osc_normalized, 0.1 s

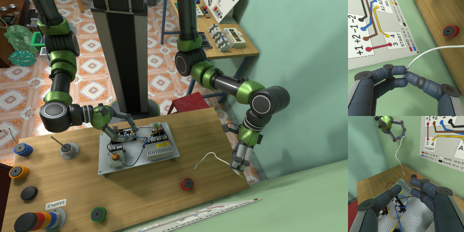R 481 62 247, 39 85 -34, 91 -42 0, 16, tips 0 -17 145, 12 16 146, -12 16 147. L 641 391 296, 75 -34 -58, -47 34 -81, 0, tips 0 8 130, 12 -8 132, -12 -4 129. Base. Camera 733 119 801, -49 16 -86, 9 99 13

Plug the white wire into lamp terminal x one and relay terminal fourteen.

[0.000, 0.000, 0.000, 0.000, 0.000, 0.000, 0.74, 0.000, 0.000, 0.000, 0.000, 0.000, 0.000, 0.000, 0.000, 0.000, -0.021, -0.046, 0.127, -0.089, -0.057, 0.009, 0.99, 0.000, 0.000, 0.000, 0.000, 0.000, 0.000, 0.000, 0.000, 0.000, 0.000, 0.000, 0.000]
